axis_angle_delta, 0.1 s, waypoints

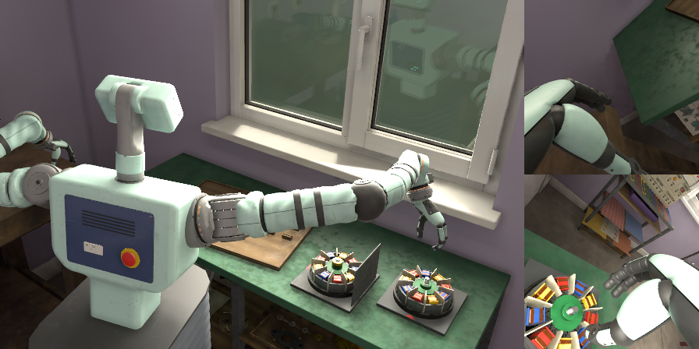R 398 -672 949, -2 5 -100, -64 -77 -2, 44, tips 12 11 104, 20 67 105, 5 68 105. L 356 457 970, 0 0 -100, -100 0 0, 81, tips 13 10 103, 18 -89 104, 3 -90 105. Base. Camera -833 -640 1782, 82 29 -49, 34 -94 1

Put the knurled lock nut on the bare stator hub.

right position: 10.3 9.3 -1.5; rotation: 0.37 0.03 0.93 35.8; gripper: 4.4; thumb: 0.0 0.0 0.0; index: 0.0 0.1 0.0; middle: 0.0 0.0 0.0
left position: 0.1 0.1 0.0; rotation: -0.70 -0.70 0.13 0.1
base: 0.0 0.1 0.1
